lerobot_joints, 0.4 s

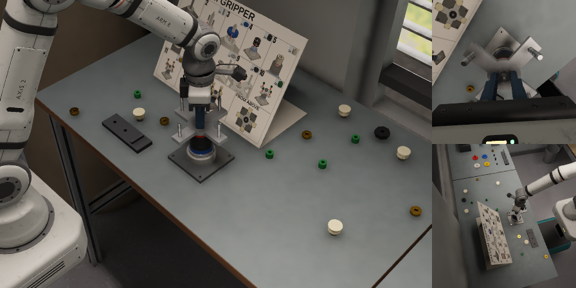R joints 13 22 114 0 45 34, 515 -103 135, -1 1 -100, -73 -69 1, 22. Torso joints 517. Base. Camera -181 -833 1068, 50 49 -71, 70 -72 0
{"j1.pos": 12.9, "j2.pos": 21.6, "j3.pos": 113.8, "j4.pos": 0.2, "j5.pos": 45.5, "j6.pos": 33.7, "grip.pos": 20, "t1.pos": 516.8, "forward.pos": 0.0, "left.pos": 0.0, "turn_left.pos": 0.0}

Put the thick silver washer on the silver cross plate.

{"j1.pos": 12.9, "j2.pos": 21.7, "j3.pos": 113.9, "j4.pos": 0.2, "j5.pos": 45.2, "j6.pos": 33.7, "grip.pos": 31, "t1.pos": 516.9, "forward.pos": 0.0, "left.pos": 0.0, "turn_left.pos": 0.0}
